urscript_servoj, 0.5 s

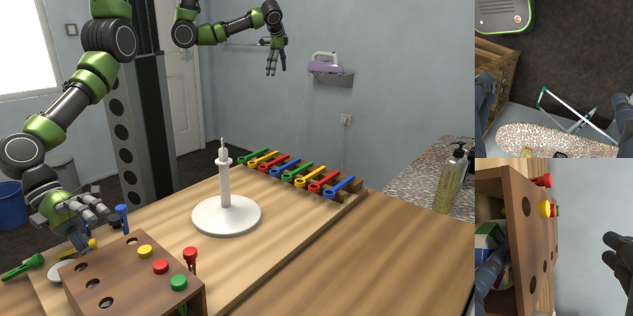R joints 90 8 55 44 -62 -99, 280 -646 117, 96 -21 -19, 19 -4 98, 106, tips 0 -61 146, 12 61 147, -12 62 146. L joints 21 -19 126 -33 -85 -125, 329 382 260, 0 0 -100, 17 99 0, 126, tips 0 75 145, 12 -74 147, -12 -74 147. Torso joints 842. Base. Camera 655 -944 449, -34 85 -41, 93 36 -3
servoj([1.5725, 0.1464, 0.9548, 0.7701, -1.0736, -1.7270]) # right
rq_move(41) # right
set_thumb([0.000, -0.061, 0.146]) # right
set_index([0.012, 0.061, 0.147]) # right
set_middle([-0.012, 0.062, 0.146]) # right
servoj([0.3712, -0.3264, 2.2036, -0.5840, -1.4852, -2.1764]) # left
rq_move(0) # left
set_thumb([0.000, 0.075, 0.145]) # left
set_index([0.012, -0.074, 0.147]) # left
set_middle([-0.012, -0.074, 0.147]) # left
set_torso([0.842])
set_base([0.000, 0.000, 0.0000])

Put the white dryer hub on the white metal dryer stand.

servoj([1.4215, 0.0242, 1.3209, 0.2476, -1.2574, -1.2631]) # right
rq_move(11) # right
set_thumb([0.000, -0.076, 0.142]) # right
set_index([0.012, 0.062, 0.147]) # right
servoj([0.3696, -0.3263, 2.2052, -0.5844, -1.4875, -2.1760]) # left
